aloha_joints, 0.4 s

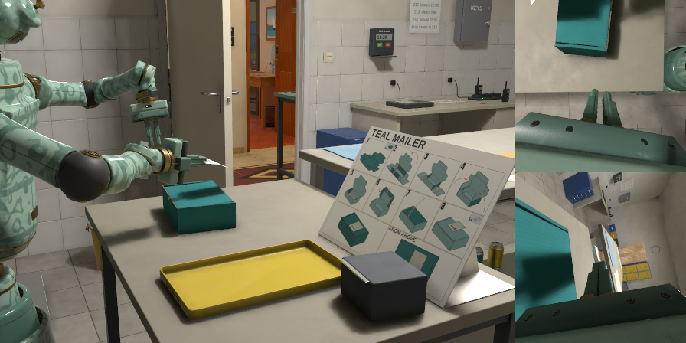R joints 81 34 -92 112 -1 -45 13, 586 13 162, 76 63 -17, 17 5 98, 0. L joints 82 64 -60 119 126 -102 -4, 464 239 174, 13 -33 -93, -99 -5 -12, 10. Torso joints 255. Base. Camera 497 -1362 478, 17 95 -25, 98 -17 0
[1.434, 1.120, -1.048, 2.080, 2.204, -1.786, -0.062, 0.09, 1.409, 0.599, -1.599, 1.954, -0.016, -0.789, 0.227, 0.00, 0.255, 0.000, 0.000, 0.000]

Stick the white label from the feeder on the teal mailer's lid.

[1.434, 1.118, -1.048, 2.078, 2.203, -1.786, -0.062, 0.10, 1.409, 0.599, -1.599, 1.951, -0.016, -0.788, 0.227, 0.00, 0.255, -0.038, 0.058, -0.135]
